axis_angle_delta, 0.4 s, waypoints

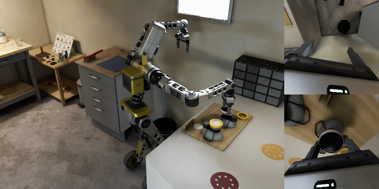R 365 -560 117, 0 0 -100, 46 89 0, 75. L 444 47 372, 0 0 -100, 0 100 0, 110. Base. Camera -899 -1607 1160, 43 75 -50, 86 -51 -4

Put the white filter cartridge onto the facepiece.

right position: 0.0 0.0 -0.8; rotation: 0.00 0.00 -1.00 16.8; gripper: 6.6
left position: 0.0 0.1 0.0
